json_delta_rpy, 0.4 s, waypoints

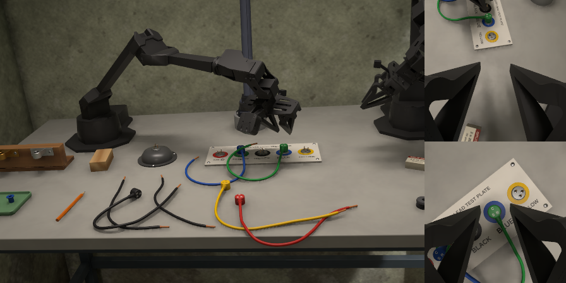R 231 95 71, -39 29 -87, 57 82 2, 36. L 254 300 142, -19 -65 -74, -97 25 3, 36. Camera 1382 81 511, -92 -14 -37, -11 99 -9

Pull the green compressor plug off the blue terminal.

{"right": {"position": {"x": -0.6, "y": -2.0, "z": -21.4}, "rotation": {"roll": 0.3, "pitch": 1.0, "yaw": 0.1}}}
